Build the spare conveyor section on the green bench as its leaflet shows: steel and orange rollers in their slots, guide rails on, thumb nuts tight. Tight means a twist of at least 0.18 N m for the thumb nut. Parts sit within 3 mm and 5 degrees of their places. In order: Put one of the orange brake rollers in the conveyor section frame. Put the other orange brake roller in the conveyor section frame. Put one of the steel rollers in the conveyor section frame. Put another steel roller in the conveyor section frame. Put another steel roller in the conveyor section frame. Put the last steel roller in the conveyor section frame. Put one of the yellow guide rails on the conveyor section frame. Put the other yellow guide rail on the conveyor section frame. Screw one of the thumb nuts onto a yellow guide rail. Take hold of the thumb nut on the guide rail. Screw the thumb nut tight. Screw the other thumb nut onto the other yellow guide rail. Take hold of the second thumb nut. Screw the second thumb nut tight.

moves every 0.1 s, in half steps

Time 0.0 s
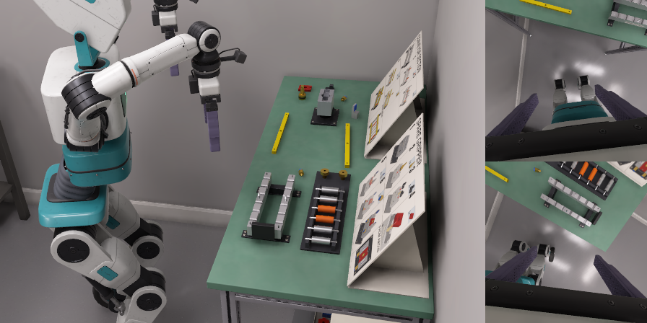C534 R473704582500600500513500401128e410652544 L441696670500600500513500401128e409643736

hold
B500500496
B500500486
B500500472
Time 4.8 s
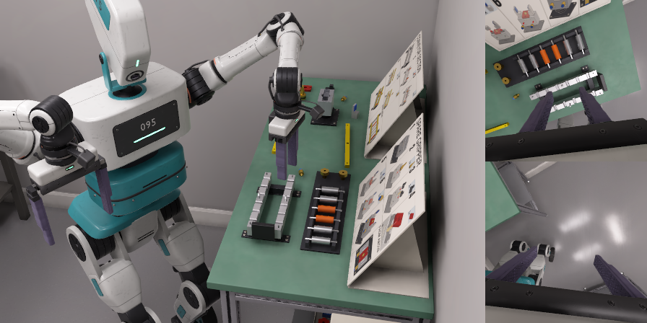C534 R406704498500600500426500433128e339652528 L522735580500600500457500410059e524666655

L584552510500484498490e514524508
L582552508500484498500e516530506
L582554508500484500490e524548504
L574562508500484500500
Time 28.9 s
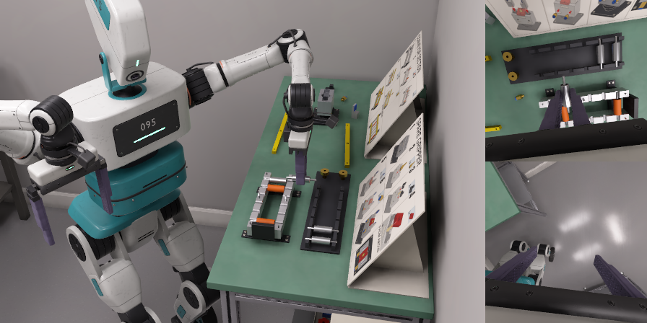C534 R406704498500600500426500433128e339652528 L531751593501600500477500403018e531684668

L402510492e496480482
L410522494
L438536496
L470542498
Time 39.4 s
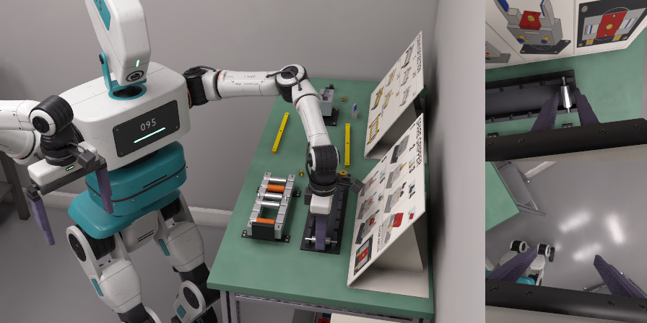C534 R406704498500600500426500433128e339652528 L541772552500600500477500403035e528692625

hold
L500500500500500500465
hold
hold
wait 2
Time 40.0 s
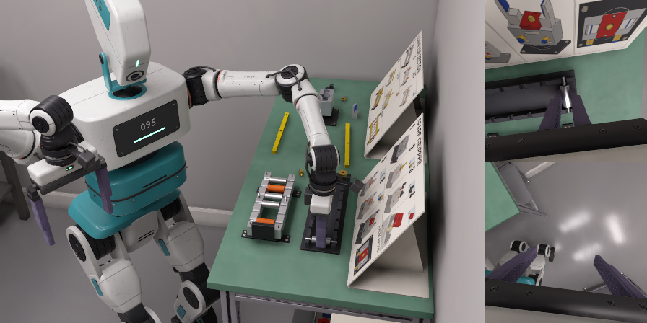C534 R406704498500600500426500433128e339652528 L541772552500600500477500403019e528692625

hold
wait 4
L498470500
L494438504
L482420512
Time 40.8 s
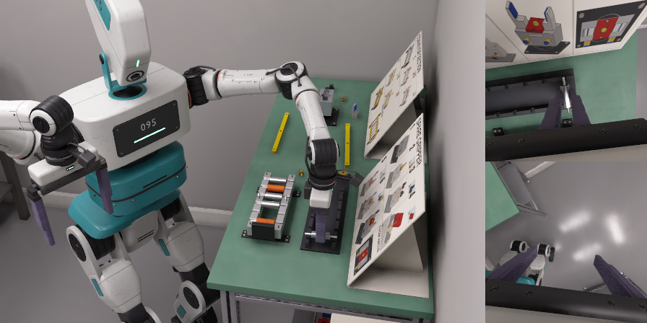C534 R406704497500600500426500433128e339652528 L540765552500600500477500403018e528689626

L466420524e498452530
L444438538e500454544
L424462548e504466550
L418484554e506478550
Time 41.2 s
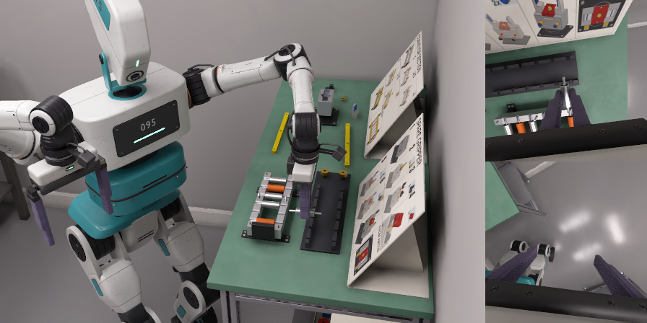C534 R406704498500600500426500433128e339652528 L528752560501600499477500403018e528680635

L416496554e504482544
L416510554
L422520548
L448536532
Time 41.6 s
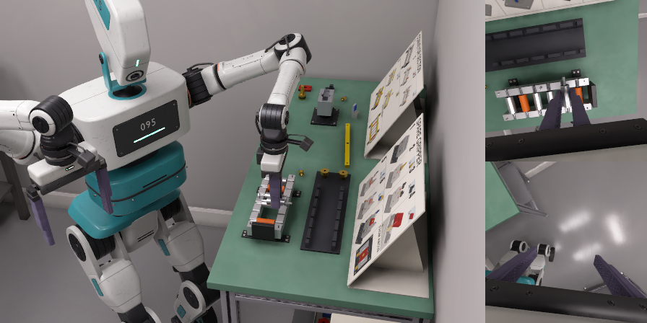C534 R406704498500600500426500433128e339652528 L512753570501600499477500403018e529677644

L474544516
L490530506
L498510500
hold
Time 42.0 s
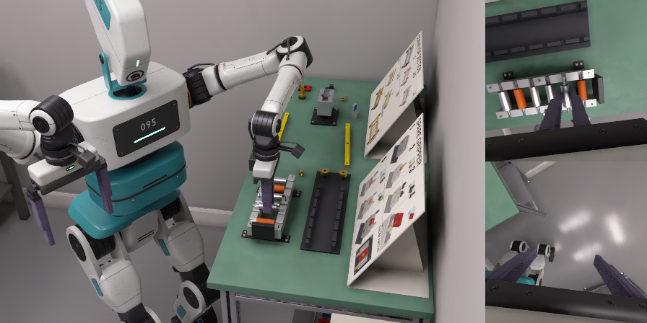C534 R406704498500600500426500433128e339652528 L507760573500600500477500403018e530679644

hold
L500512500
L502524500
L502526500
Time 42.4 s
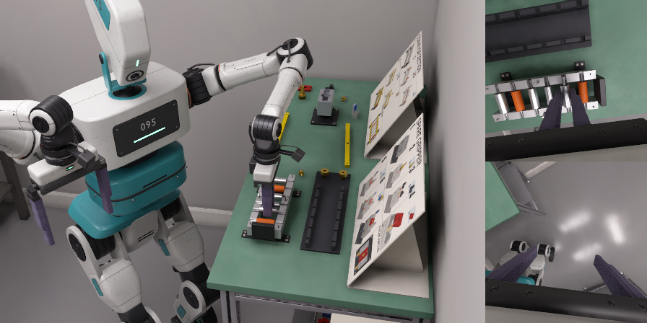C534 R406704498500600500426500433128e339652528 L507763573500600500477500403018e530681643

L500522498500500500510
L500514500
L500504500
hold
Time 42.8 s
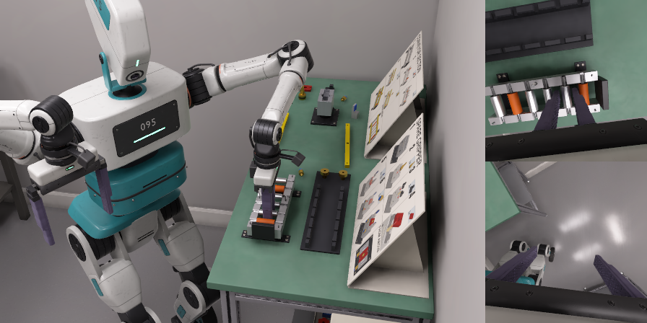C534 R406704498500600500426500433128e339652528 L507765573500600500477500403028e530682643

hold
hold
L500474500e496484506
L500448500e492474510
L500428500e490470512
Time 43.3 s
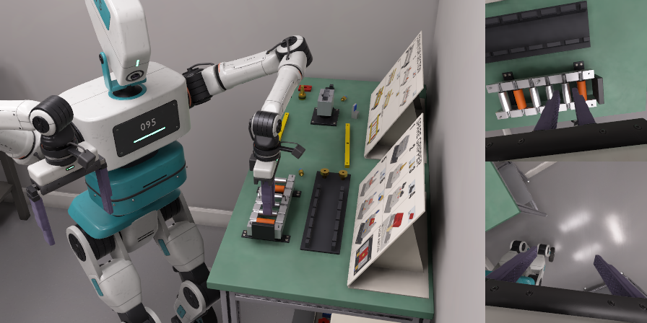C534 R406704498500600500426500433128e339652528 L507760573500600500477500403028e530679644

L500420500e490470512
L500430500e490474508
L500452500e492482506
L498476500
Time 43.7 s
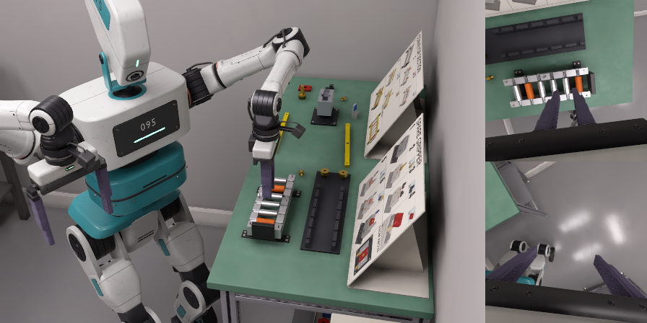C534 R406704498500600500425500433128e339652528 L507745573500600500477500403028e527674646

L500492500
hold
hold
B499500501
B499500509
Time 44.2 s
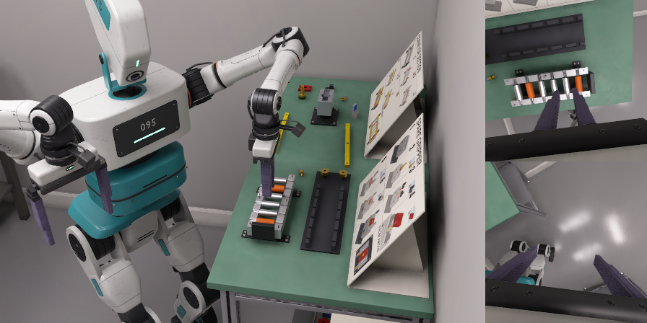C534 R406704498500600500426500433128e339652528 L507744573500600500477500403028e527673646

B500500523
R502500500 B501500539
R504500500 B500500552
L502500502 B500500561
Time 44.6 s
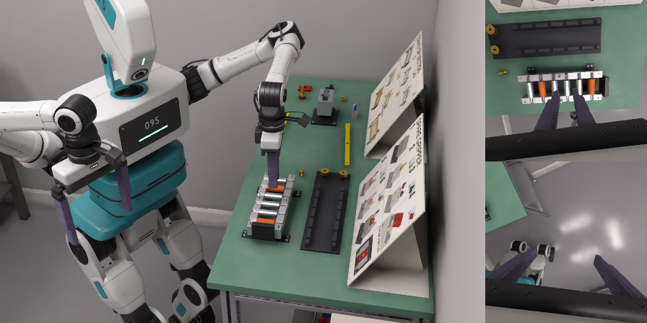C534 R420704498500600500433500425128e350652522 L512744585500600500488500401028e524673659

B500500566
R502500500 L500500502 B500500568
B500500565
B500500557
